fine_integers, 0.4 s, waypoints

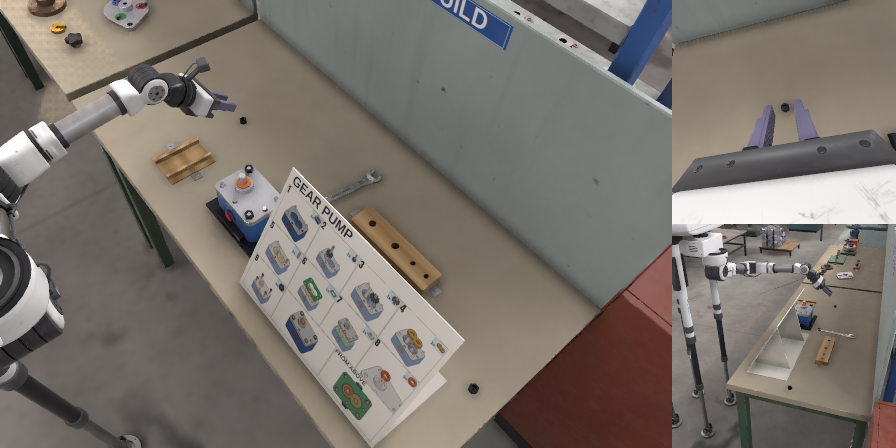R 806 396 94, 76 1 -65, 3 -100 2, 27. Base. Camera 372 -506 998, 38 42 -82, 77 -63 3
80580,39636,9434,28492,611,13120,2737,0,0,0

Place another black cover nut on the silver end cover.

83235,40762,5591,28493,745,13389,2737,5,-5,0
